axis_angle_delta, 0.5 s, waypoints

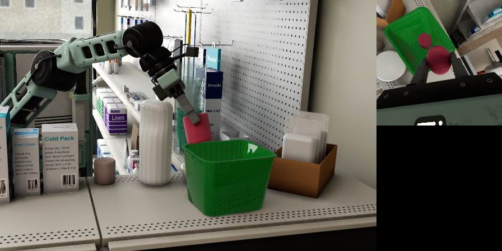R 834 263 232, 44 42 -80, 84 -50 20, 47. Camera 1791 -314 477, -84 49 -23, 50 87 4

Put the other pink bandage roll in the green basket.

position: 0.7 5.1 -0.9; rotation: 0.13 -0.64 0.76 6.4; gripper: 4.5
